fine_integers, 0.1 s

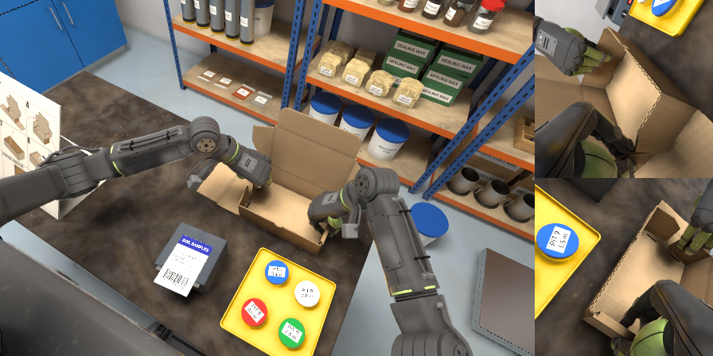R 475 -211 44, -1 -30 -95, 2 95 -30, 0, tips 15 38 122, 16 56 123, 7 45 63, -10 42 56, -22 42 51. L 525 6 45, 42 0 -91, 1 100 0, 0, tips 15 -38 124, 24 -49 125, 6 -50 125, -10 -43 56, -22 -42 51. Base. Camera 100 -181 702, 55 21 -81, 45 -89 7
47537,-21140,4367,-314,-30982,4777,0,1523,3765,12235,1632,5645,12306,672,4506,6260,-1026,4216,5622,-2172,4157,5093,52513,619,4548,197,27072,21,0,1503,-3759,12387,2387,-4875,12524,560,-4991,12516,-975,-4278,5615,-2170,-4153,5119,0,0,0

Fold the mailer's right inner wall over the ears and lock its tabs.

47548,-21126,3979,-307,-30974,4841,0,1973,6811,10657,2235,2924,10794,664,4506,6247,-1063,4203,5637,-2132,4156,5085,52551,678,4265,195,27110,63,0,2009,-7299,10504,1735,-2992,11526,426,-3238,11439,-996,-4226,5578,-2133,-4153,5116,7,1,2
